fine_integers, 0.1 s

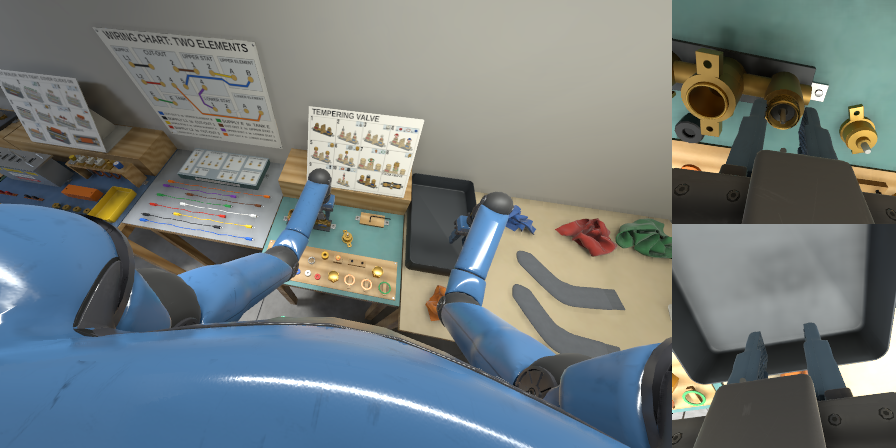R 529 -361 142, 0 0 -100, 0 -100 0, 36. L 579 160 80, 0 0 -100, 1 -100 0, 32. Base. Head 11 60. Camera 95 12 882, 49 9 -87, 19 -98 0
52943,-36061,14169,-31407,9,41,3558,57921,15995,8040,-31404,-88,46,3180,0,0,0,1883,10502

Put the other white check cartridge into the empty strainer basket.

52984,-36060,14140,-31407,8,48,3558,57846,15972,8803,-31396,-96,49,3180,-7,-5,0,1865,10500
